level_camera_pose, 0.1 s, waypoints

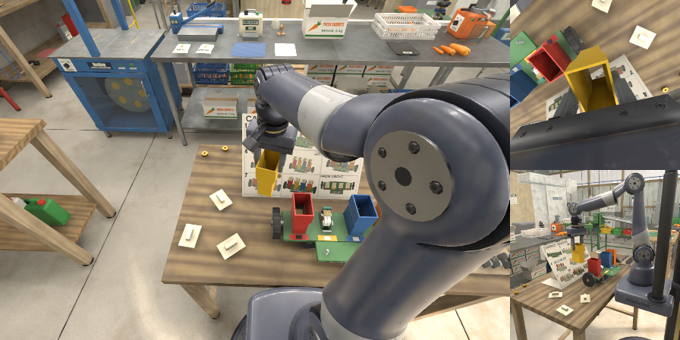R 38 449 402, -1 100 -1, -95 0 30, 51. Base. Camera 716, 0 76 65, 100 0 0
R510612350499600499405500530051 B500500500

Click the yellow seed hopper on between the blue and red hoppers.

R527607344500600500402500520042
